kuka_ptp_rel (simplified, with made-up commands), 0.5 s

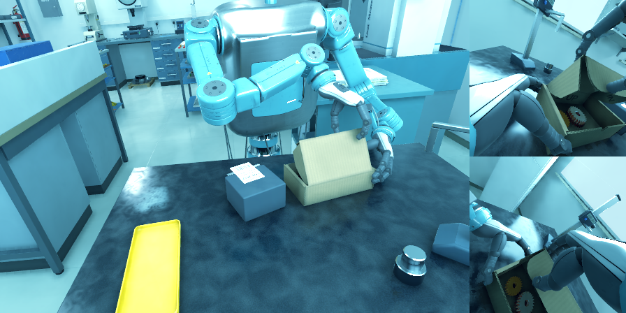R joints 76 12 -80 117 22 -95 68, 464 49 149, 21 -1 -98, 90 38 19, 51, tips 15 14 124, 21 80 125, 4 80 125. L joints 12 30 -23 104 77 -33 23, 476 84 41, -2 -91 -40, -100 2 0, 96, tips 15 18 119, 21 -115 119, 4 -112 123. Torso joints 246. Base. Camera 1023 -439 477, -84 25 -48, 32 94 -8

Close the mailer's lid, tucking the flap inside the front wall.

R: PTP_REL {A1 -2.21, A2 0.67, A3 -5.46, A4 -0.77, A5 -6.91, A6 2.96, A7 2.88}
R: GRIP(51.4)
L: PTP_REL {A1 0.01, A2 0.04, A3 0.03, A4 0.13, A5 -0.11, A6 -0.04, A7 0.18}
